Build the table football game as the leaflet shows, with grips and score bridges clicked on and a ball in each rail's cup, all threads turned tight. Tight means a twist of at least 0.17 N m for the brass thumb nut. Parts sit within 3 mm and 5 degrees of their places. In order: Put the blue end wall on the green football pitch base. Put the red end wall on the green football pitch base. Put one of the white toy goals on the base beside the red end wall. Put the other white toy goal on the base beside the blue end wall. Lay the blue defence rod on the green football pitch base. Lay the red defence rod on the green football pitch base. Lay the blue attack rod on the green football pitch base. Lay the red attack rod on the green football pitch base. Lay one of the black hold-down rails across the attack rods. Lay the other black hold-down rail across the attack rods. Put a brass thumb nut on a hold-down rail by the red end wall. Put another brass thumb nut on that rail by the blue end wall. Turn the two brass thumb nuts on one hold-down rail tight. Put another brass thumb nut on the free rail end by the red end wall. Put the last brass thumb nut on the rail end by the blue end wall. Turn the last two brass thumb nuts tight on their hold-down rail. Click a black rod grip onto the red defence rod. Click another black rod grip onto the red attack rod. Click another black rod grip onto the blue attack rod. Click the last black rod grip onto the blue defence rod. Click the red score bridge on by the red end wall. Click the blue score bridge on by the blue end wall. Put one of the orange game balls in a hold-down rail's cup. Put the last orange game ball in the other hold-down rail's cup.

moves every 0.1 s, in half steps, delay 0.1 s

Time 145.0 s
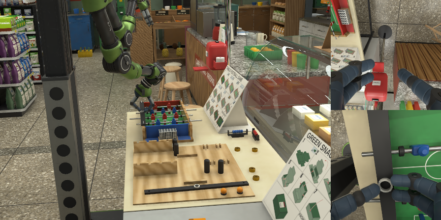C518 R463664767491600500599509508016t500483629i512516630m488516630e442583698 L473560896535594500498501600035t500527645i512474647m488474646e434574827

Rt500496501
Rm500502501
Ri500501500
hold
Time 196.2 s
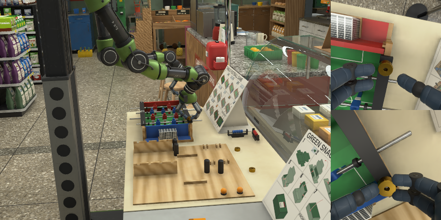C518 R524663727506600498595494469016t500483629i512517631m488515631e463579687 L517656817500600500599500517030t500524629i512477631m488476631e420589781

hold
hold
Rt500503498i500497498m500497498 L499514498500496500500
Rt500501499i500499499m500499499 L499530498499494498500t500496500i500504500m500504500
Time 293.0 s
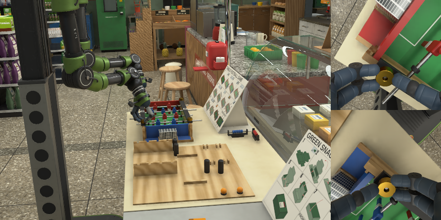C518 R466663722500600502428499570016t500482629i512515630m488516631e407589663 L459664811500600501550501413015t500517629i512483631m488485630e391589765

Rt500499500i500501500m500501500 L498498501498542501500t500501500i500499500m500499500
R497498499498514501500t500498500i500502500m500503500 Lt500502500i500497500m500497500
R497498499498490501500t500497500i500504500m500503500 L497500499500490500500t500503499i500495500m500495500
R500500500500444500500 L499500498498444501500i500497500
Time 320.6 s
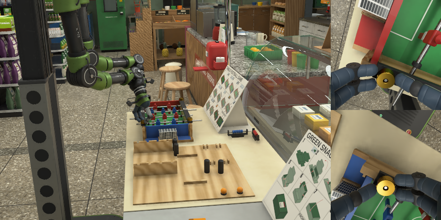C518 R467664722499600500430499572024t500479629i512520631m488520631e408589665 L459664812500600500547500412023t500521629i512481630m488480631e393589766

R497498499501356497500 L498498496502356499500
R499498498501364497500 L499498498501364497500
R500498500503378497500 L500498500503378497500
R500498500504390498500t500502500i500498500m500498500 L500498500503390497500t500498500i500502500m500502500
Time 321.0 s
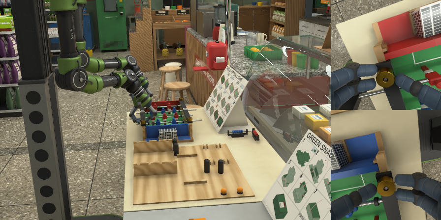C518 R466664722499600499400499493024t500479629i512520631m488520631e400589653 L459664812498600499598501479024t500521630i512480630m488480631e383588757

R501498502504420498500t500505500i500495500m500495500 L500498500503420497500t500495500i500505500m500505500
R503498501503456497500i500495500 L503496501503456497500t500495500m500505500
Rt500500501i500495500m500495500 L500498500502484499500t500497500i500505500m500505500
R500498500502496499500t500499500i500500499m500498500 Lt500499500i500501500m500501500
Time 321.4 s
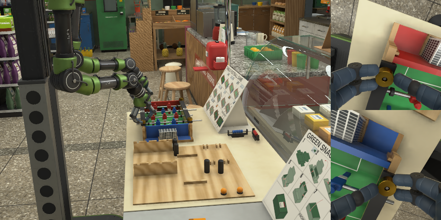C518 R467664722500600500417500444018t500482630i512518631m488517631e396589650 L459664812500600500595500531018t500518630i512483631m488483631e377587754

R497500499501522502500t500503498i500498498m500499499 L497500499500522500500t500497498i500502499m500502498
R499500498501558502500t500506497i500496498m500497498 L499500498500558500500t500494496i500504497m500504497
R500500500500588500500t500507497 L499500498500588500500t500493495i500505497m500505497
R499500498500612500500t500505498 L499500498500612500500t500493496m500504498
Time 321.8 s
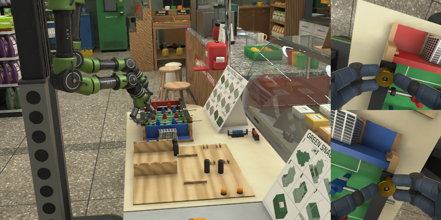C518 R467664722499600500411500454017t500482629i512517630m488516630e396589650 L459664812500600500598500520017t500518630i512484631m488484630e378587754

R499500498499628498500 L499498498499628498500t500494497
R499500498499640498500i500496498m500497498 L499498498499640498500
R499498498499644498500t500506497i500495498m500496498 L499498498499644498500
R499498498498644501500 L498498501498644501500
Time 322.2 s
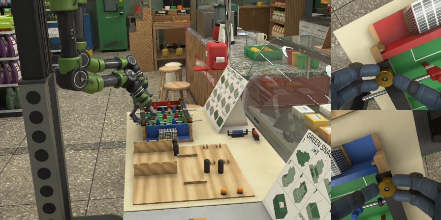C518 R467664722499600501403499526016t500483629i512517630m488516630e402589657 L459664812499600501586501448016t500517629i512483630m488484630e386589759

R497498499498638501500t500505498i500496499m500497499 L498498501498638501500t500495498i500504498m500503499
R498498501498600501500t500502499i500498499m500499499 L500498500498600501500t500498499i500501499m500501499
R498498501498554501500t500499500i500501500m500501500 L500498500498552501500t500501500i500499500m500499500
Rt500498500i500502500m500502500 L500498500498518501500t500502500i500498500m500498500
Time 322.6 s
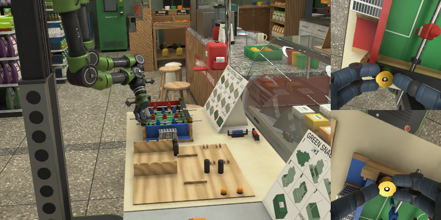C518 R467664722501600501453500588017t500483629i512517631m488516630e410588668 L459664811501600501521501402016t500518629i512483630m488484630e395589769

R498498501499500503500t500497500i500504500m500504500 L498498501499500503500t500503500i500497500m500497500
R497500499501458502500m500503500 L497498499501458502500i500497500
R499500498500408500500i500501500 L497498499501410502500
R497500497500372500500t500499500m500501500 L497500499500374500500
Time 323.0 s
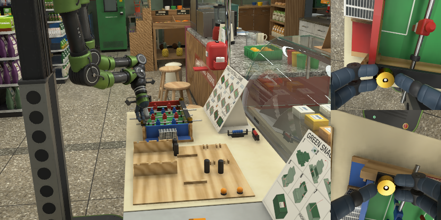C518 R467664722500600501454500589023t500480629i512520631m488519630e410588668 L459664812500600500520500402022t500521629i512481630m488481630e396589769

R497498497499360498500m500501500 L497498499499360498500
R497498497501358497500 L498498496501356497500m500499500
R499498498501358497500 L498496496502358499500
R502498499501368497500 L499498498502368499500
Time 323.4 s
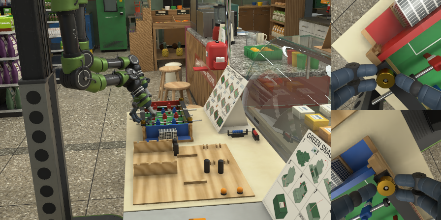C518 R466664722499600500404499527024t500479630i512520631m488520630e403589657 L459664812499600500585501447024t500521629i512480630m488480630e387589760

R502498499503382497500 L500498500503382497500
R501498502504400498500t500505500i500495500m500495500 L501498502503400497500t500495500i500505500m500505500
R501498502504434498500 L503498501503434497500
R500498500504468498500t500505500i500495500m500495500 Lt500495500
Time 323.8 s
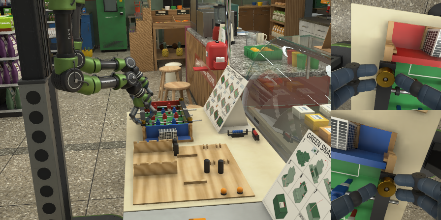C518 R467664722499600499411499454022t500480630i512519631m488519630e397589650 L459664812499600499598501520022t500520629i512481630m488481630e378587754

R500498500502490499500t500501500i500500499m500495500 L499498498502490499500t500499500i500500501m500500501
Rt500502499i500498499m500499500 Lt500498498i500502499m500502499
R500500500t500504497i500497498m500498498 Lt500495497i500504498m500504498
Rt500506496i500495498m500497497 Lt500494496i500505497m500505497
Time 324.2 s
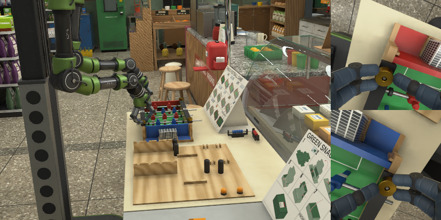C518 R467664722500600500419500442017t500483630i512517631m488516631e396589650 L459664812500600500594500534018t500518630i512483631m488482631e377587754

Rt500504497i500496498m500497498
Rt500504498 Lt500494497i500505498m500505498
Ri500495498m500496498
Ri500496498
